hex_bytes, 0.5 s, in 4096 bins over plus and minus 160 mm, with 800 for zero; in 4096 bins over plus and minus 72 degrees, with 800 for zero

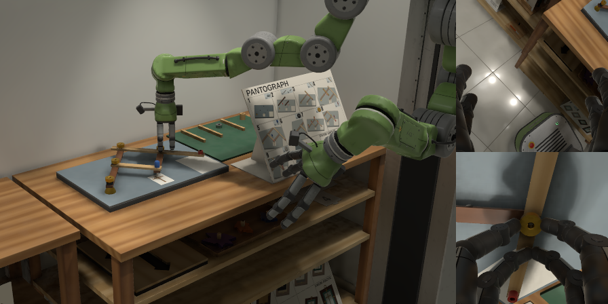R -180 740 1863, 0 100 0, -11 0 99, 19, tips 19 -18 146, 18 16 146, -18 5 145, -18 -6 145. L 120 556 1157, -62 73 29, 8 -31 95, 126, tips 18 74 147, 18 -74 147, -18 -74 147, -18 74 147. Base. Camera 809, 1 38 93, 100 -2 0

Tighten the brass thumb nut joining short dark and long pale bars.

8107A98038027FBA32F82800800800800800800800800800800800800800800800800800800000800800800800800800800800800800800800800800800
